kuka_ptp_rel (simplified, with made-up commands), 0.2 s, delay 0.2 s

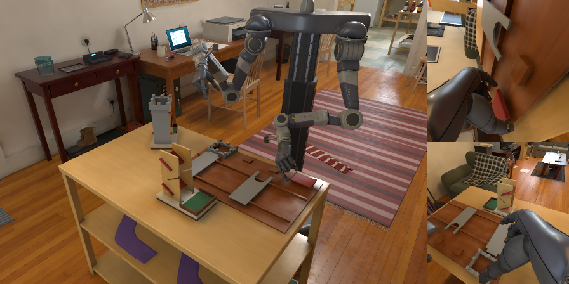R joints 81 27 -23 117 72 -115 7, 339 -333 302, 5 57 -82, 100 -8 0, 72, tips 15 -12 123, 16 106 123, 6 44 74, -10 40 66, -22 39 60. L joints 20 26 -93 82 -27 -90 44, 438 86 31, 16 65 -74, -97 24 0, 52, tips 15 -1 125, 15 -93 125, 7 -43 74, -10 -40 66, -22 -39 60. Torso joints 630. Base. Camera 1605 227 839, -79 -35 -50, -40 92 0

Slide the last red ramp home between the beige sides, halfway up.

R: GRIP(72.0)
L: GRIP(46.4)
L: SET_thumb({thumb_x 0.2, thumb_y -3.3, thumb_z 0.3})
L: SET_index({index_x -0.2, index_y 5.8, index_z -0.2})
